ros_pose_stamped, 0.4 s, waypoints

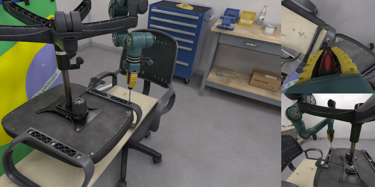R 114 -160 888, -5 -1 -100, 69 -72 -3, 17. Base. Camera 529 -955 1425, -34 76 -55, 89 45 7
pose: {position: {x: 0.1143, y: -0.1603, z: 0.8878}, orientation: {x: -0.927, y: -0.374, z: 0.025, w: 0.004}}
gripper: {position: 0.0168}
base: {forward: 0.0000, left: 0.0000, turn_left: 0.000}

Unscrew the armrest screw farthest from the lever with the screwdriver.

pose: {position: {x: 0.1141, y: -0.1602, z: 0.8883}, orientation: {x: -0.992, y: -0.121, z: 0.023, w: 0.010}}
gripper: {position: 0.0033}
base: {forward: 0.0000, left: -0.0001, turn_left: 0.000}
